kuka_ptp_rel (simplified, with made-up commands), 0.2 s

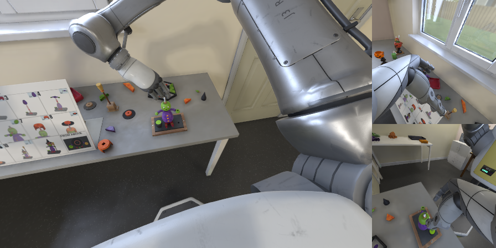R joints 119 25 -114 79 -53 103 34, 531 -50 226, 28 -30 -91, -82 -56 -7, 36, tips 13 15 134, 16 87 135, 7 47 80, -11 44 71. L joints 68 88 -22 107 -106 89 -77, 601 352 473, 54 -45 -71, -61 -79 5, 104, tips 9 10 133, 25 -112 135, 6 -113 135, -11 -113 131. Torso joints 620. Base. Camera 126 -20 551, 57 -19 -80, -31 -95 0

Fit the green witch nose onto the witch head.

R: PTP_REL {A1 -0.18, A2 0.52, A3 -0.10, A4 0.27, A5 -0.24, A6 -0.23, A7 -0.30}
R: GRIP(35.9)
L: PTP_REL {A1 1.02, A2 -0.90, A3 -0.54, A4 0.04, A5 -0.64, A6 0.90, A7 0.30}
SET_base({forward 6.0, left -13.9, turn_left -0.02})
